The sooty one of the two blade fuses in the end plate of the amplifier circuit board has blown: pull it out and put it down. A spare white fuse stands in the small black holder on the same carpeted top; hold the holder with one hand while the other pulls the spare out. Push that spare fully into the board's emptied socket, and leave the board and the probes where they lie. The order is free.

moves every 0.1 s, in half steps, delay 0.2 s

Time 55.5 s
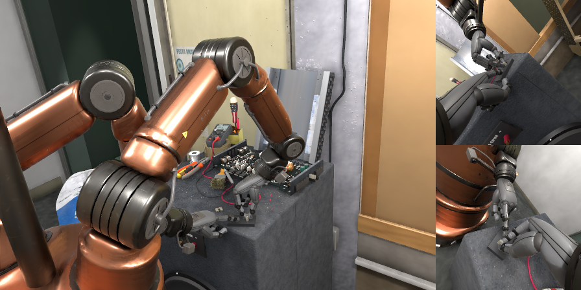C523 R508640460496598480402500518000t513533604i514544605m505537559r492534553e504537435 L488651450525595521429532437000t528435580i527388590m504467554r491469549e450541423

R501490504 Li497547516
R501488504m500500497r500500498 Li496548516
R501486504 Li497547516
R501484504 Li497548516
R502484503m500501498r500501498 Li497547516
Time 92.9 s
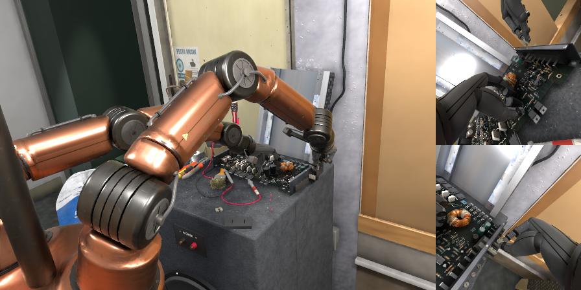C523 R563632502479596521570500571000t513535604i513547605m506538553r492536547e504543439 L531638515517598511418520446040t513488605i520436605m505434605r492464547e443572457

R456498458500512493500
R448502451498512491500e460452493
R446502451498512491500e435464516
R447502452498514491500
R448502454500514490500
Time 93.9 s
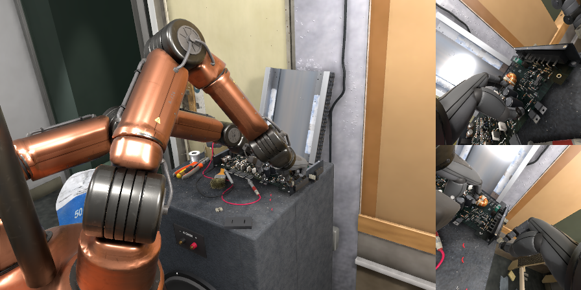C523 R538632480497597523582489556000t513535604i513547605m506538553r492536547e474530444 L531638515517598511418520446040t513488605i520436605m505434605r492464547e443572457

R482536503
R494530502
R500518503
R500508503
hold
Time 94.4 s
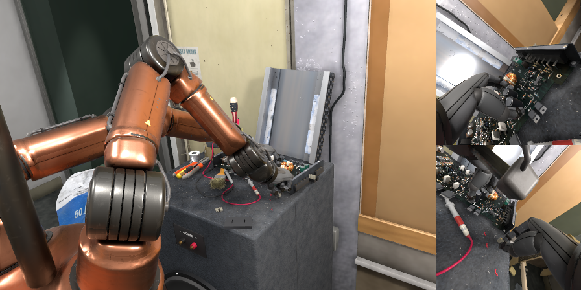C523 R531639480500597523584487553000t513535604i513547605m506538553r492536547e467537450 L531638515517598511418520446040t513488605i520436605m505434605r492464547e443572457

hold
R500500500
hold
Rt501509497i501493498
hold
R500502500
R500504500
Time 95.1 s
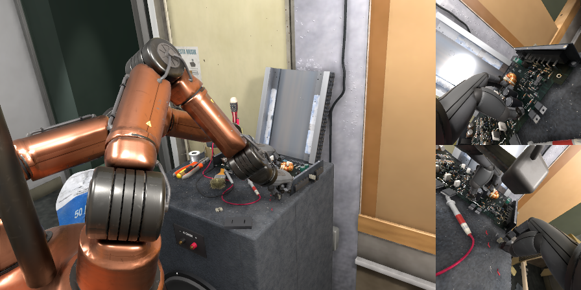C523 R531640480500597523584488553000t513535604i513548605m506538553r492536547e467538450 L531638515517598511419520446040t513488605i520436605m505434605r492464547e443572457

hold
R501504502
R501504502
hold
R500502500
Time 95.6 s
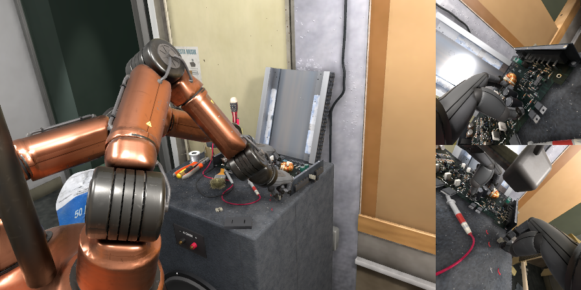C523 R531641480500597523584488553000t513535604i513548606m506538553r492536547e468539451 L531638515517598511419520446040t513488605i520436605m505434605r492464547e443572457

hold
R500500500 L500500500500500500500
hold
hold
hold
Lt503473494m501513496
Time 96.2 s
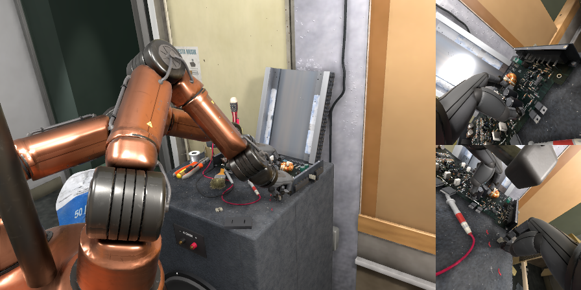C523 R531641480500597523584488553000t513535604i513548606m506538553r492536547e468539451 L531638515516598511418520446041t513488605i520436605m505434605r492464547e443572457

hold
Rt501508497
Rt500503499i500496499
R500498500t500499500i500501500
Rt500498500i500502500
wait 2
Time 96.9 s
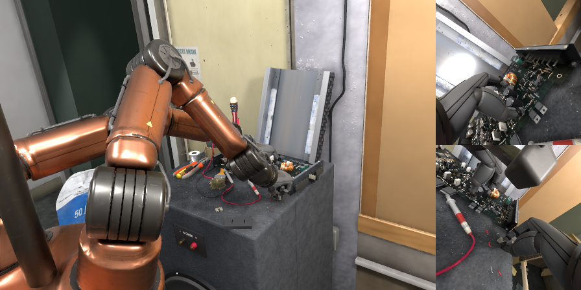C523 R531641480500597523584488553000t513534604i513549606m506538553r492536547e468539451 L531638515516598511418520446041t513488605i520436605m505434605r492464547e443572457

hold
R500500500498500501500
R500498500495500504500
R501496502492500506500
R501496502492500509500
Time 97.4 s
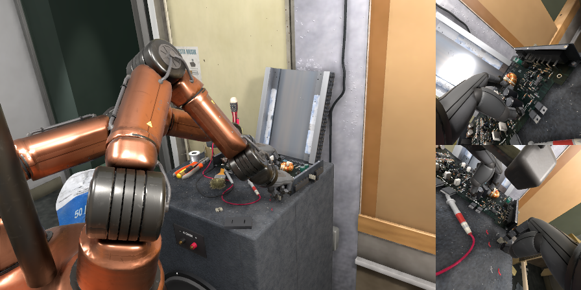C523 R531641480499597522584489553000t513533604i513550606m506538553r492536547e468538450 L531638515516598511418520446041t513488605i520436605m505434605r492464547e443572457

R503496500492500509500
R501496502492500509500
R500496500
hold
hold
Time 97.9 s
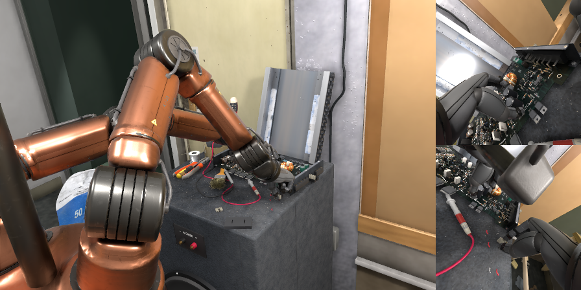C523 R531640481492599515584499553000t513533604i513550606m506538553r492536547e475533446 L531638515516598511418520446041t513488605i520436605m505434605r492464547e443572457

R499504498504500495500
R499506498510500490500
hold
hold
hold
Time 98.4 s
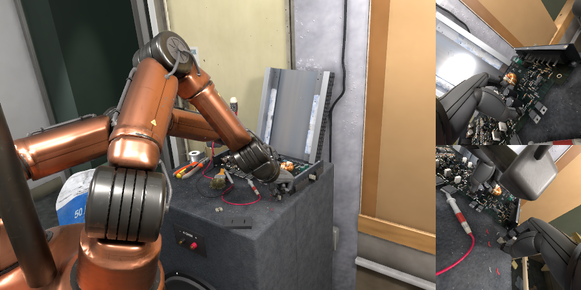C523 R531641480496598519584493553000t513533604i513550606m506538553r492536547e471536449 L531638515516598511418520446041t513488605i520436605m505434605r492464547e443572457

hold
Rt500499500i499501500
Rt500498500i499502500
Rt500497500i500501500m500500502r500499502
Rt500497500i500500499r500499504
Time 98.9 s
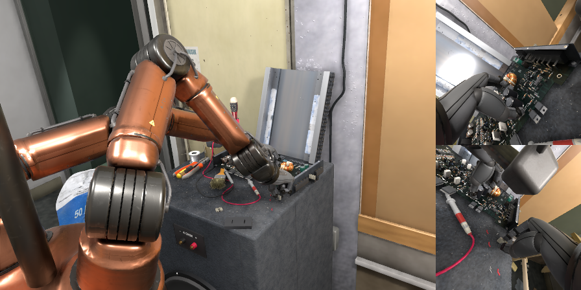C523 R531641481496598519584493553000t513533604i513551606m506538553r492536547e471536449 L531638515516598511418520446041t513488605i520436605m505434605r492464547e443572457

Rt500497500m500499506r500499504
R499498498498500501500i500499500m500499503r500499505
R499498498495500504500m500498504r500499504
R500496500494500505500m500499503r500499504
R500494500495500506500
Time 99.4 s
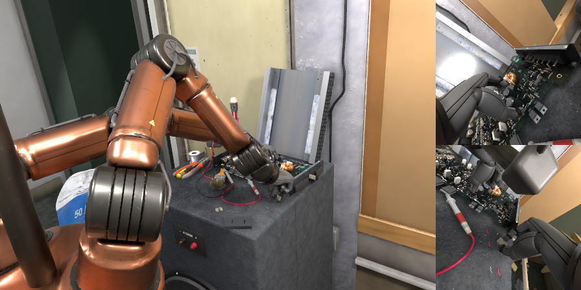C523 R531641480495598518584494553002t513529604i513551605m506536558r492534552e472535448 L531638515516598511418520446041t513488605i520436605m505434605r492464547e443572457

R502496499496500505500
R502498499m500500502
R500498500
Rm500501501
Rm500501501
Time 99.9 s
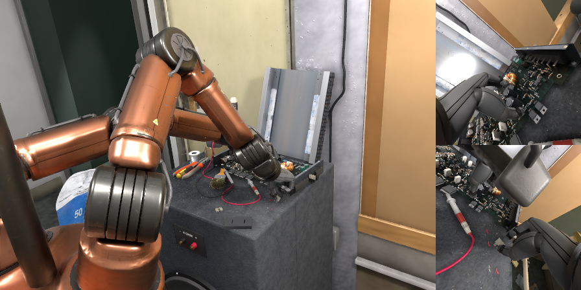C523 R531640480492599515584499554002t513529604i513551606m506535561r492533555e475533446 L531638515516598511418520446041t513488605i520436605m505434605r492464547e443572457

hold
hold
hold
hold
R497498500
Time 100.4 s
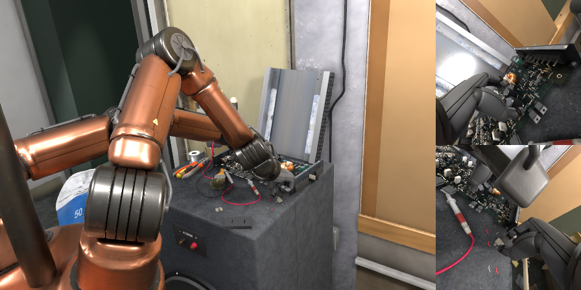C523 R531640480492599515584499554002t513529604i513551606m506536562r492533555e475532446 L531638515516598511418520446041t513488605i520436605m505434605r492464547e443572457

R496498498
R493496498
R493496498
R493494498
R495494496
R493496498
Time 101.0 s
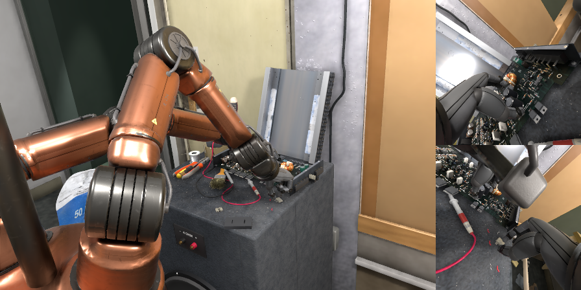C523 R530640480492599515584499554002t513529604i513551606m506536562r492534555e473532445 L531638515516598511418520446041t513488605i520436605m505434605r492464547e443572457

R493496498
R492498496
R495498496
R496498498
hold
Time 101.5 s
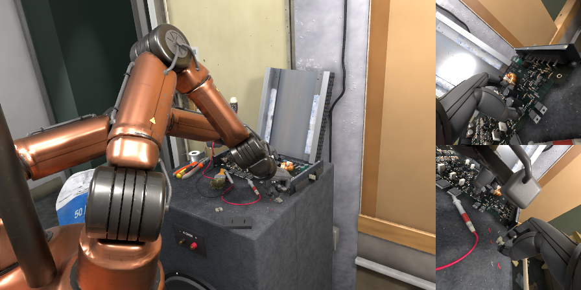C523 R528639479492599515584499554002t513529604i513551606m506536562r492533555e472531445 L531638515516598511418520446041t513488605i520436605m505434605r492464547e443572457

hold
hold
R503494498t500497501i500502500 Lt502487499i499507499m500507499
R508484497 Lt500499500i500501500m500501500
R516470491 L500494500t500502500i500498500m500498500
R523456488498500501500t500499500 L500486500t500504500i500496500m500496500
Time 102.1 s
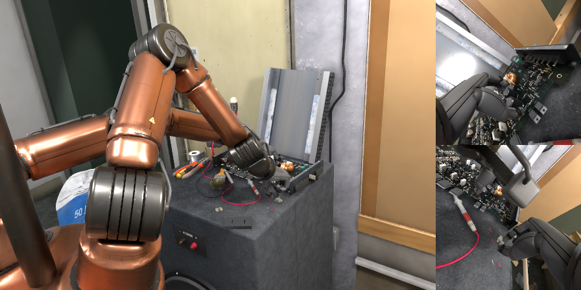C523 R528638479492599515584499554003t513528604i513551606m506536562r492533555e473529444 L531638515516598511418520446041t513488605i520436605m505434605r492464547e443572457

R530446487497498502500e540452447 L500470500
R537444490495498506500e561450432 L500456500
R535458496494498509500e573462430 L500462497502502499500i500498500m500501500r500500501
R528476501496498511500e578478434 L502474496503504500500m500501500r500501504
R524484505496496511500e582492433 L502480496503506500500t500499500r500503505
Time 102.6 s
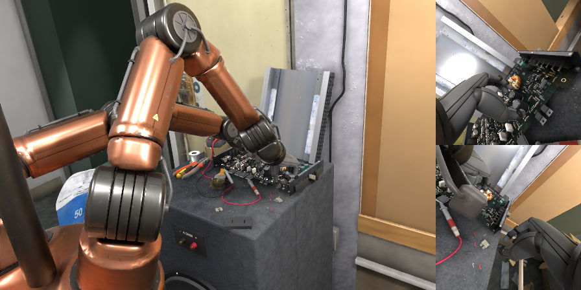C523 R535627476489599513584502555006t513526605i513552606m506536562r492533555e481520433 L531633515517598511419520446049t513492605i520432605m505430605r492464547e443567457

R525486506494496509500e590502427 L499480496r500502506
R529482506494496509500e591512424 L499482496502506499500r500501505
R532480506493496510500e587522430 L500488493503510500500
R532480509492496513500e572530446 L500492493506512501500r500500502
R533482510492496516500e556534465 L500494490507514500500
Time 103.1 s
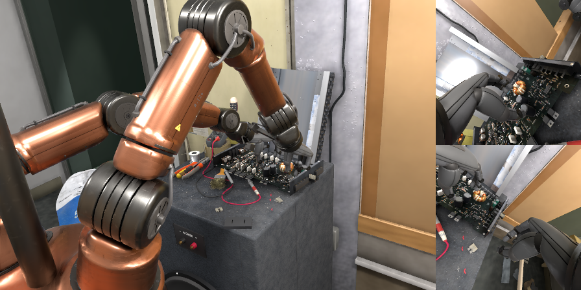C523 R543621477479598506581514557006t513526605i513552606m506536562r492533555e508519411 L531627514518598512416522451048t513492605i520431605m505431605r492466554e441561457

R536482511492494519500 L498496487507516500500
R546476515488492521500 L498492484508522501500
R551476514487492522500 L500492480510526500500
R545480514488494521500 L501492482512526499500
R533484510490494517500 L500492483510522500500
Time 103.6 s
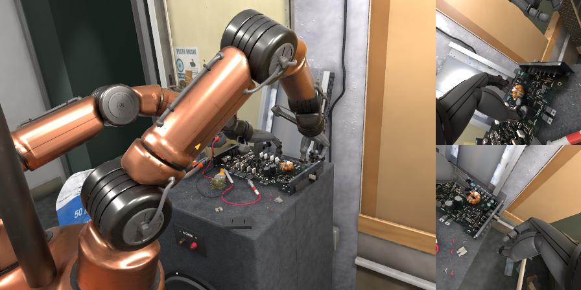C523 R553615480463593496574532559006t513526605i513552606m506536562r492533555e521531406 L531625510519597517409524467048t513491605i520431605m505431605r492466555e437558461

R520488507494496512500 L499492486507520500500
R511492502 L499494488506516501500
L500496493504510499500
R502498499500500500500 L501496494
L499498498500502500500
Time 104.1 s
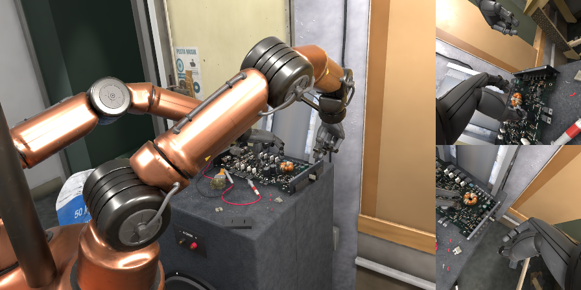C523 R559612482453588489568544559006t513526605i513552606m506536562r492533555e525538410 L532624507523595520405526486048t513491605i520431605m505431605r492466555e433557465

hold
hold
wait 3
Lt500501500i500497500m500503499
Lt500507501i498491501m499517492
Lt500514500i495485500m499529476
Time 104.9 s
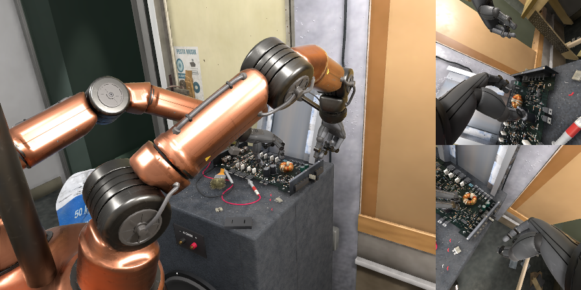C523 R560612482453588489568544559006t513526605i513552606m506536562r492533555e525538410 L532623507524595520404526487048t513492605i520430605m505431605r492466555e432557466

Lt500517498i495484498m500528463
Lt500513498i495489498m501517469
Lm501504481
Lm501501492
Li499500500m500500495
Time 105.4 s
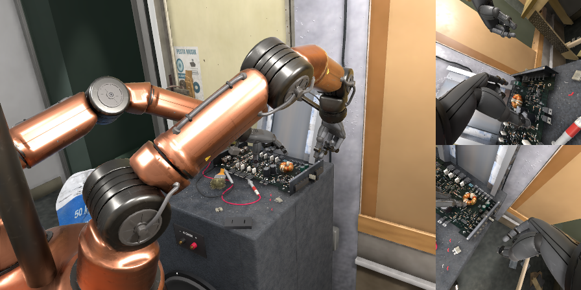C523 R560612482453588489568544559006t513526605i513552606m506536562r492533555e525538410 L532623507524595520404526487060t513510603i514411604m505463567r492466555e432557466

hold
hold
L500500497503502500500t500485501i500510501
L501500494504506499500t500484501i500511501
L500498490504512499500t500485501i500513501
L499500488507518500500t500488500i500513500
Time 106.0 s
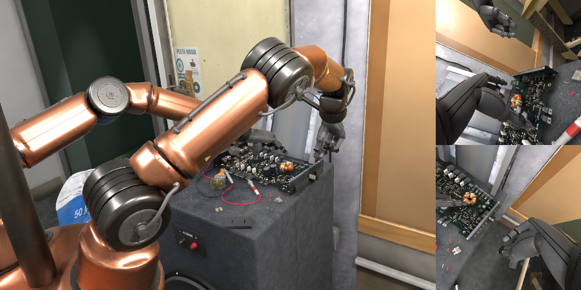C523 R560612482453588489568544559006t513526605i513552606m506536562r492533555e525538410 L532624506524595521404526488052t513504604i513416605m505463562r492466555e432557466

L500500483510524500500t500487500i500513500
L499502478513528500500t500494500i500512500
L499500476513530500500t500496500i500505500
L499500476514532499500t500499500i500504500
L499500476514532499500t500498500
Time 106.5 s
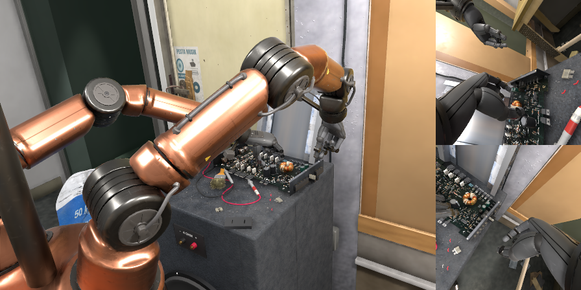C523 R560612482453588489568544559006t513526605i513552606m506536562r492534555e525538410 L532624503528593524404527507026t513486605i513434605m505463562r492466555e429559470

L500500477514532499500t500497500
L499500476513532500500t500494499i500506499
L499500476513532500500t500498500i500501500
L499500478514530499500t500492499i500508499m500500499
L500500477514530499500t500501500i500498500m500500501
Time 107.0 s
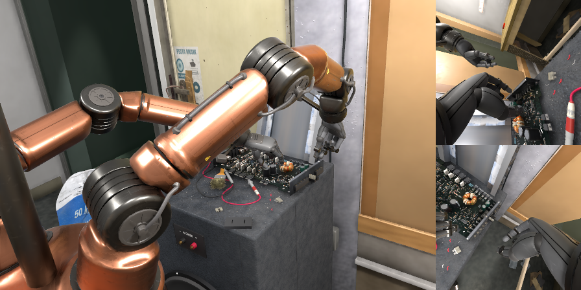C523 R560612482453588489568544559006t513526605i513552606m506536562r492534555e525538410 L532624496536589527412523541019t513482604i513440605m505463562r492466555e424565474

L499500476513532500500m500500501
L499502476513532500500m500500501
L499502478514532499500
L499504478516532501500
L499512476514532502500
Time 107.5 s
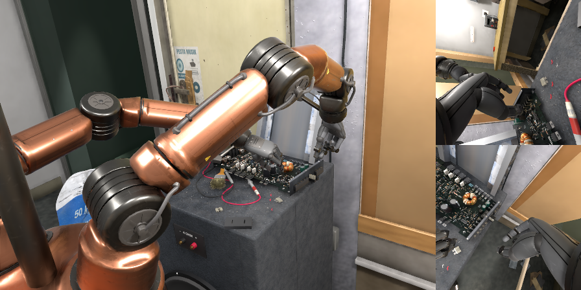C523 R560612482453588489568544559006t513526605i513552606m506536562r492533555e525538410 L532624490544586527428516567019t513482604i513439605m505463563r492466555e424570475

L499522476513530500500
L499538476513530500500
L500544480513530500500
L501544482512526499500
L501538484509520498500
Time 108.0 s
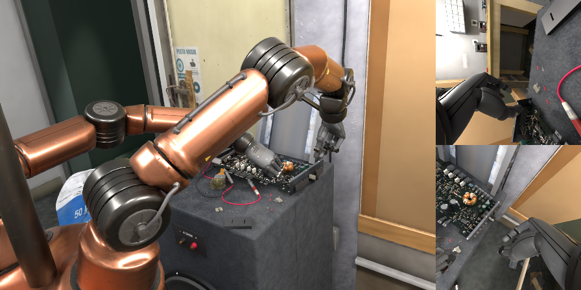C523 R560612482453588489568544559006t513526605i513552606m506536562r492534555e525538410 L532629484551583525447507585020t513483604i513438605m505463563r492466555e427575473

L499526488507514500500
L500516493503508500500
L499506498501504502500
hold
hold
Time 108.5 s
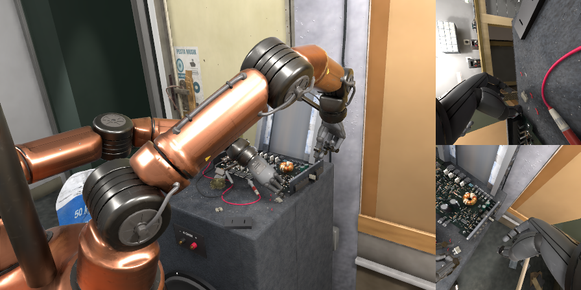C523 R560612482453588489568544559006t513526605i513552606m506536562r492534555e525538410 L533638481555581522463500593020t513483604i513438605m505463563r492466555e431582470

hold
L500502500
L500506500
L499510498
L499510498
L498510501502498499500
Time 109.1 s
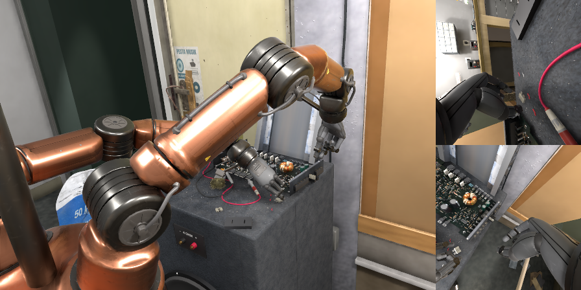C523 R560612482453588489568544559006t513526605i513552606m506536562r492533555e525538410 L532639480555581521463500593020t513483604i513438605m505463563r492466555e431583470

L498510501
L498510501
L500510500
L500508500
L499506498
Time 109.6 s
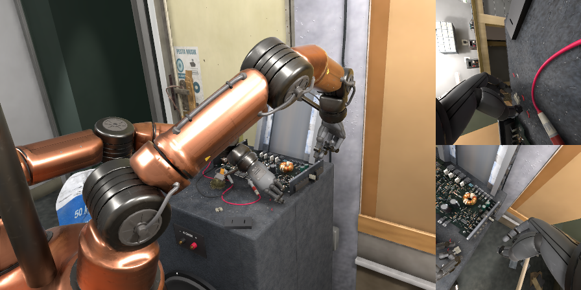C523 R560612482453588489568544559006t513526605i513552606m506536562r492534555e525538410 L532642481555581523463500593020t513483604i513438605m505463563r492466555e431584470

L500498500
L500498500i500500501
hold
hold
hold
hold
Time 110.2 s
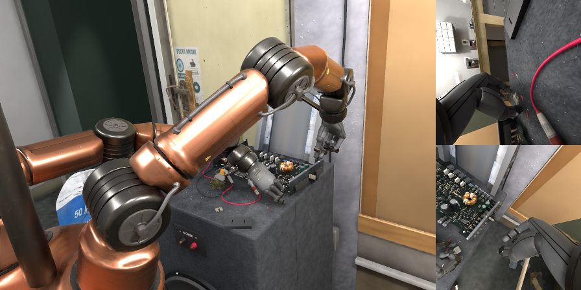C523 R560612482453588489568544559006t513526605i513552606m506536562r492534555e525538410 L532642481555581522463500593020t513483604i513438606m505463563r492466555e431584470

L500500500496500498500t500491501i500510500
L500502500493500498500t500489501i500512500
L500504500t500493500i500506499
L502506499t502492498i501508498m500500499
Lt503488497i502511497m500500497r500500497
hold
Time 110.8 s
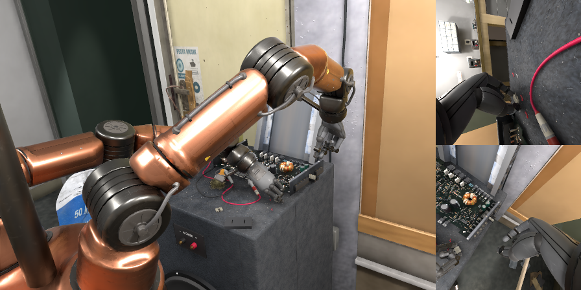C523 R560612482453588489568544559006t513526605i513552606m506536562r492534555e525538410 L532642481556581520462503593009t511476605i513447606m505463563r492466555e431586469

Lt502492498i501508498m500500497
Li501508498m500500497r500500498
Lr500500498
hold
Lm500500497r500499498
hold
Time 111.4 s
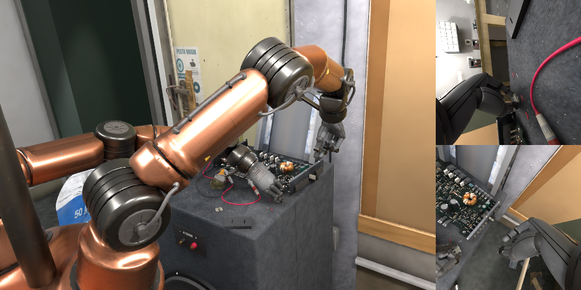C523 R560612482453588489568544559006t513526605i513552606m506536562r492534555e525538410 L533642481556580520462503593005t511474604i513449606m505463558r492466551e431586469

hold
L500500500t501496499i500504499m500500501
L500496500t500500501i500501500r500501501
L499490498t500502500i500498500
L499484498t500506500i499494500
L500480500t501512500i500487500m500500502r500500502
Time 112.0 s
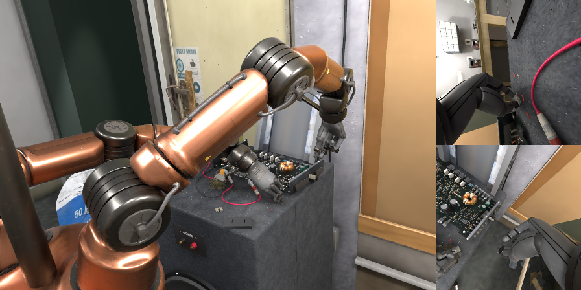C523 R560612482453588489568544559006t513526605i513552606m506536562r492533555e525538410 L533642481556581520462503593004t510473604i513451605m505463556r492465550e431586469

L500480500t501509500m500501503r500500503
Lt502506500i500492500m500501503r500500504
L500494500m500500504
Lr500500502
hold
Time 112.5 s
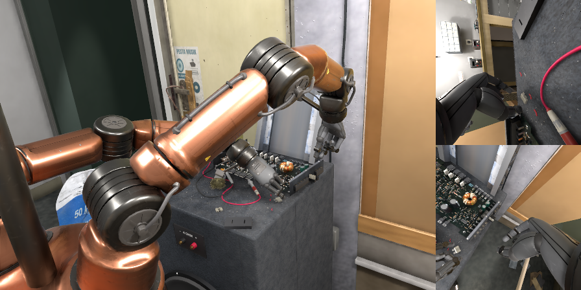C523 R560612482453588489568544559006t513526605i513552606m506536562r492533555e525538410 L533638481556581520463503593020t512483604i513438605m505464560r492466554e430583470

Lr500500501
Lt500503501i499496501
Lt500511501i499488501
Lt500520501i500479500
Lt501523499i501478498
Lt500518498i501485497
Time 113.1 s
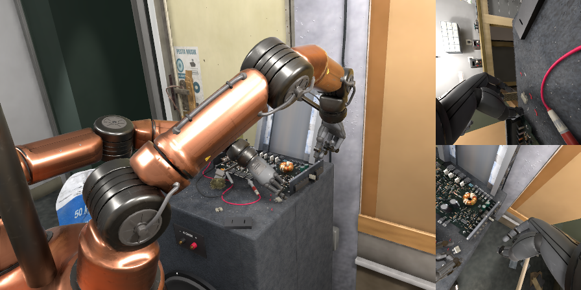C523 R560612482453588489568544559006t513526605i513552606m506536562r492534555e525538410 L533638481556581520463503593036t512493606i512426607m505463562r492466555e431583470

hold
Lt500504499
hold
hold
hold
Lt500492501i500508498
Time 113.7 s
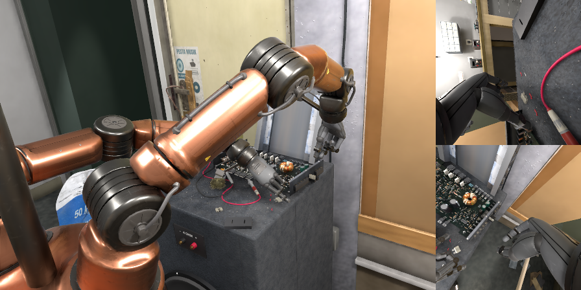C523 R560612482453588489568544559006t513526605i513552606m506536562r492533555e525538410 L533638481556581520463503593060t513511603i513414605m505463562r492466555e431583470

L500502500t500488497i500512492
L500502500501500502500t500488495i500513490
L500502500t500488488i500510487
L500502500500500503500t500489488i500510492
L500504500500500503500t501489491i501510496
L500504500500500503500t501489496i501508499
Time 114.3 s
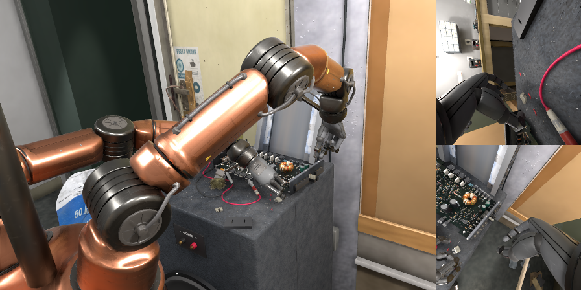C523 R560612482453588489568544559006t513526605i513552606m506536562r492534555e525538410 L533639481555581520463502593033t513493595i513432592m505463562r492466555e431583469

L502504499500502503500t501493499
L502504499t500496500
L500504500501500502500
L498502501502500503500
L500502500t499503500i500501500
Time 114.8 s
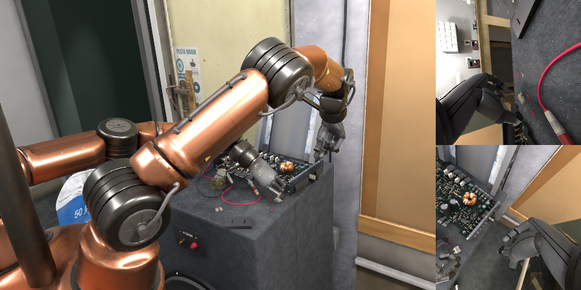C523 R560612482453588489568544559006t513526605i513552606m506536562r492533555e525538410 L533640481553582520463501593019t514482591i514440591m505463562r492466555e433584467

L502504499500500503500t500499499i501504499m500500499r500500499
L501504502t500501500i500501500m500500501r500501500
L501502502500500503500t501495499i501504499m500500499r500500499
Lt500499500i499498501m500500501r500500501
hold
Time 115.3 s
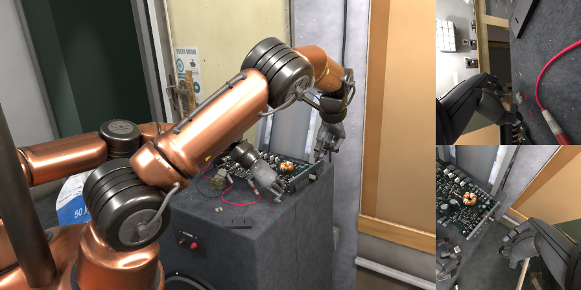C523 R560612482453588489568544559006t513526605i513552606m506536562r492533555e525538410 L533641481551583520463500593018t514483590i514442591m505463562r492466555e435585466

hold
L500500500
L503504500502500496500
L504506499504500492500
L504508502504500492500
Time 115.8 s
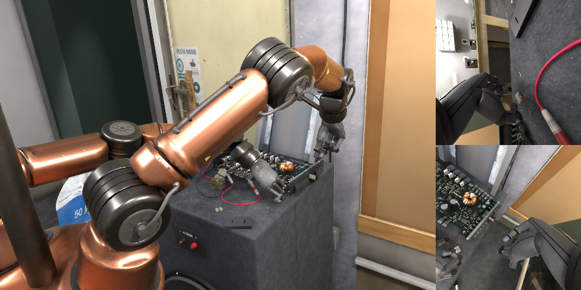C523 R560612482453588489568544559006t513526605i513552606m506536562r492534555e525538410 L533641481551583520463500593017t514482590i514440592m505463563r492466556e436585465

L504508502504500492500
L503508500
L501506502500500497500
L500506500
L500506497
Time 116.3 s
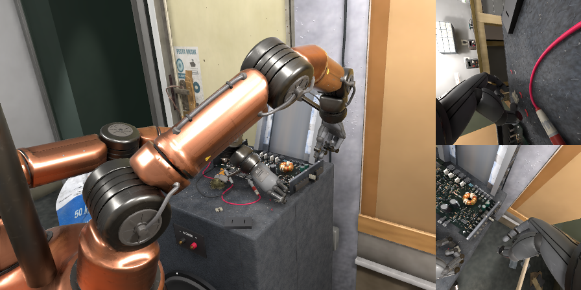C523 R560612482453588489568544559006t513526605i513552606m506536562r492534555e525538410 L534643482556580523463499593017t514482590i514440592m505463563r492466556e434587466

L500506500
L500506500
L500506500
L500498500
Li500499500
